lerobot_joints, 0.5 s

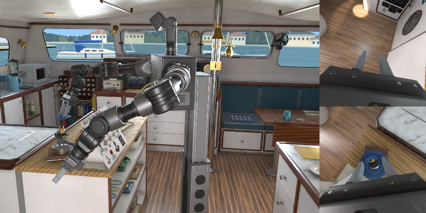R joints 81 35 -79 88 -68 -17 -73, 663 -206 257, 41 23 -88, 49 -87 0, 51. L joints 87 71 -113 97 -24 -13 -81, 592 499 191, 63 -11 -77, -17 -99 0, 37. Torso joints 930. Camera 404 1560 707, -18 -96 -23, -98 18 1
{"right_j1.pos": 81.4, "right_j2.pos": 34.8, "right_j3.pos": -79.4, "right_j4.pos": 87.5, "right_j5.pos": -68.2, "right_j6.pos": -17.1, "right_j7.pos": -72.9, "right_grip.pos": 46, "left_j1.pos": 86.6, "left_j2.pos": 71.4, "left_j3.pos": -113.1, "left_j4.pos": 96.6, "left_j5.pos": -24.4, "left_j6.pos": -12.6, "left_j7.pos": -81.3, "left_grip.pos": 34, "t1.pos": 930.3}

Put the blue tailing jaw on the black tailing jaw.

{"right_j1.pos": 78.6, "right_j2.pos": 30.8, "right_j3.pos": -80.9, "right_j4.pos": 82.1, "right_j5.pos": -64.0, "right_j6.pos": -19.0, "right_j7.pos": -75.8, "right_grip.pos": 34, "left_j1.pos": 86.5, "left_j2.pos": 71.4, "left_j3.pos": -113.1, "left_j4.pos": 96.4, "left_j5.pos": -24.3, "left_j6.pos": -12.4, "left_j7.pos": -81.4, "left_grip.pos": 34, "t1.pos": 930.3}
